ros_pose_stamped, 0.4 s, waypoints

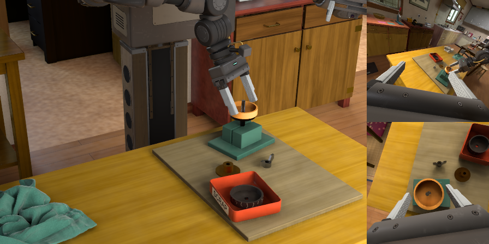R 513 -15 133, 41 23 -88, 48 -88 0, 88. L 490 330 304, 66 -69 -30, -69 -71 11, 110. Base. Camera 1750 -778 812, -80 38 -45, 43 90 0
right_pose: {position: {x: 0.5131, y: -0.0150, z: 0.1326}, orientation: {x: -0.939, y: -0.242, z: -0.235, w: 0.061}}
right_gripper: {position: 0.0877}
left_pose: {position: {x: 0.4899, y: 0.3304, z: 0.3037}, orientation: {x: 0.759, y: -0.271, z: 0.530, w: 0.263}}
left_gripper: {position: 0.1100}
base: {forward: 0.0000, left: 0.0000, turn_left: 0.000}

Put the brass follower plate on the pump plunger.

right_pose: {position: {x: 0.5347, y: -0.0347, z: 0.1774}, orientation: {x: -0.940, y: -0.239, z: -0.236, w: 0.064}}
left_pose: {position: {x: 0.4894, y: 0.3303, z: 0.3041}, orientation: {x: 0.759, y: -0.271, z: 0.531, w: 0.263}}
base: {forward: -0.0001, left: 0.0000, turn_left: 0.000}
